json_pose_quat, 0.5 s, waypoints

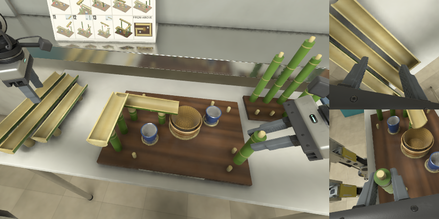R 314 -170 186, -1 72 -70, 100 1 0, 24. L 410 447 159, -1 7 -100, -88 -47 -2, 58. Base. Head 8 52. Camera 115 10 512, 62 8 -78, 14 -99 0
{"right": {"position": [0.314, -0.170, 0.186], "rotation": [0.277, -0.646, -0.657, -0.274], "gripper": 0.024}, "left": {"position": [0.410, 0.447, 0.159], "rotation": [0.024, -0.858, 0.513, 0.023], "gripper": 0.058}, "base": [0.000, 0.000, 0.000], "head": [0.136, 0.899]}

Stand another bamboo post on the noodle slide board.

{"right": {"position": [0.300, -0.155, 0.171], "rotation": [0.285, -0.626, -0.676, -0.265], "gripper": 0.000}, "left": {"position": [0.427, 0.511, 0.140], "rotation": [0.007, -0.964, 0.264, 0.015]}, "head": [0.134, 0.898]}
